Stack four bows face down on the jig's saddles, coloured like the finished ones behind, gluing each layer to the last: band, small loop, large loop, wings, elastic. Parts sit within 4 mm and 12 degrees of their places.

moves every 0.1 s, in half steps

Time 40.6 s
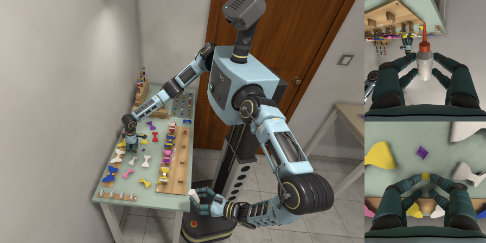C541 R440739457500600500496500400015t518485631i519517631m481515631r481485631e499650493 L528701358417531546451500413027t519521631i519477631m481478631r481521631e583610315

Rt500505500m500495500r500505500
Rt501500500i500499500m500495500r500505500
Rm500495500r500505500
Rm500495500r500505500
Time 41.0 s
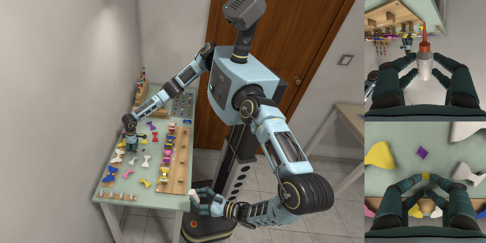C541 R440739457500600500496500400015t519486631i519517632m481509631r481491631e499650493 L528701358417531546451500413027t519521631i519477631m481478631r481521631e583610315

Rm500495500r500505500
Rt500502499i500497499m500499499r500501499
Rt499504499i500493498m500496498r500504498
hold
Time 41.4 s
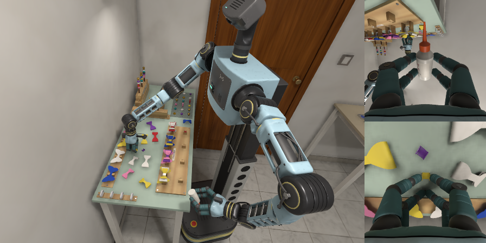C541 R440739457500600500496500400013t519487631i519516631m481507631r481493631e499650493 L528701358417531546451500413027t519521631i519477631m481478631r481521631e583610315

R502498504
R502484504t500503499
R502466504500498500500
R502440502500488500500
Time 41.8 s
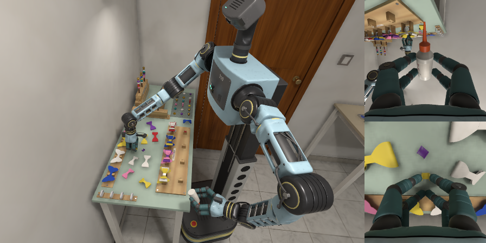C541 R440736457500600500496500400012t518487631i519516631m481507631r481493630e499651495 L528701359417531546451500413027t519521631i519477631m481478631r481521631e583610315

R506420501500476500500
R520398502500454500500
R545386503500436500500
R587404506500426500500
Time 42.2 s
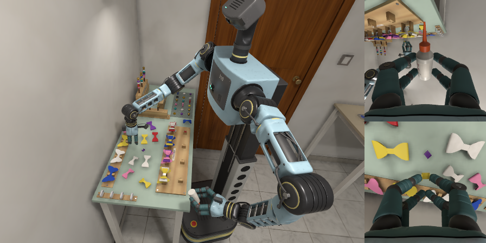C541 R444720457499600500522500402012t518487631i519516631m481507631r481493630e500651506 L528701358417531546451500413027t519521631i519477631m481478631r481521631e583610315

R630436509500426498500e536500601
R658466510500426498500
R672486511502428498500
R676496510502430498500
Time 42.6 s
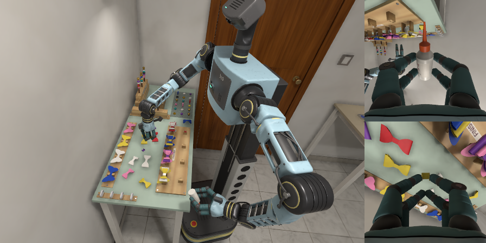C541 R468714458498600500559501419012t518487631i519516631m481507631r481493630e507651522 L528701359417531546451500413027t519521631i519477631m481478631r481521631e583610315

R678500508502430496500
R676500508500430496500
R676500508500430496500
R676504510500432496500
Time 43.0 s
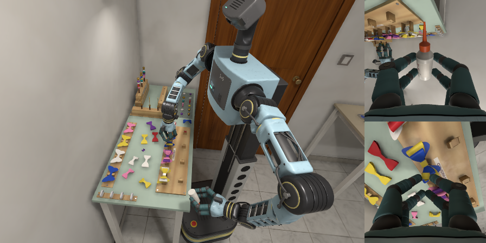C541 R496714459499600500585501448012t518487631i519515631m481507631r481493630e514650532 L528701359417531546451500413027t519521631i519477631m481478631r481521631e583610315

R668514509500432496500
R636542509500432498500
R593570506500434498500
R551580504500450498500
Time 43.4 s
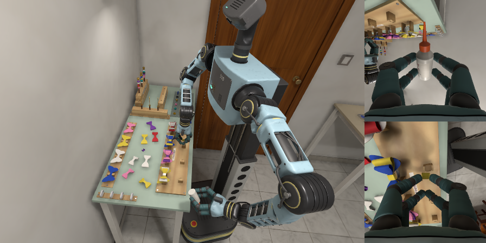C541 R517722460499600500598501483012t518487631i519515631m481507631r481493630e520651535 L528701359417531546451500413027t519521631i519477631m481478631r481521631e583610315

R523570503500470498500i499494498
R508544503i499494498
Ri499494498
R502508502500498500500i498494498
